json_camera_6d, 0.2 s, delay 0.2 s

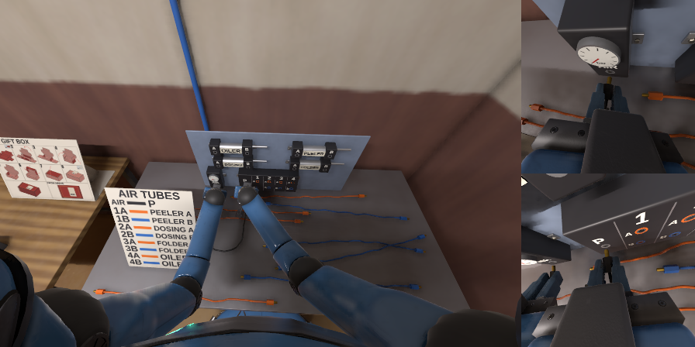R -74 77 946, -13 -4 99, 98 16 13, 16. L -217 86 966, -21 -5 98, 95 23 22, 16. Base. Camera 1638, 0 -62 -78
{"right": {"position": [-0.074, 0.077, 0.946], "rotation": [0.162, -0.987, -0.018, 0.978, 0.158, 0.135], "gripper": 0.016}, "left": {"position": [-0.217, 0.086, 0.966], "rotation": [0.234, -0.972, 0.003, 0.949, 0.229, 0.216], "gripper": 0.016}, "base": [0.000, 0.000, 0.000]}

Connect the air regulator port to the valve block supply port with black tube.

{"right": {"position": [-0.073, 0.066, 0.955], "rotation": [0.162, -0.987, -0.018, 0.978, 0.158, 0.135], "gripper": 0.000}, "left": {"position": [-0.217, 0.074, 0.974], "rotation": [0.235, -0.972, 0.003, 0.949, 0.230, 0.217], "gripper": 0.000}, "base": [0.000, 0.000, 0.000]}
